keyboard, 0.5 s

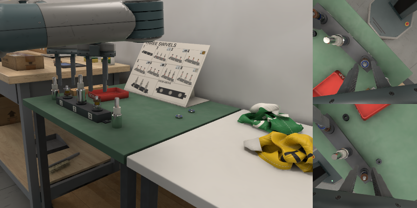R -209 218 938, 0 100 0, 100 0 1, 40. L -363 226 1054, 0 100 0, -99 0 -17, 40. Base. Camera 323, 1 28 96, 100 -4 0

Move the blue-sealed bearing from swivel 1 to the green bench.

R> d5 f3 s25 q3 L> f11 s1
